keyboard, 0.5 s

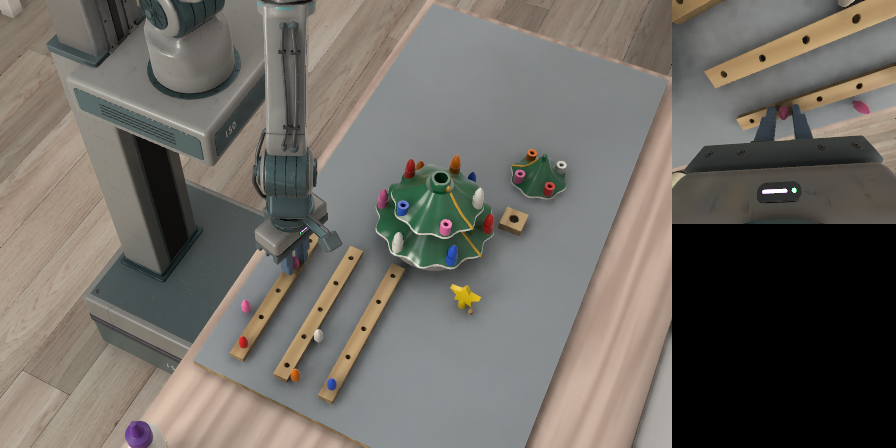R -64 1117 730, 0 100 0, -67 0 -74, 22. Base. Camera 1155, 0 81 58, 100 0 0

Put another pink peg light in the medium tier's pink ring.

> r6 x14
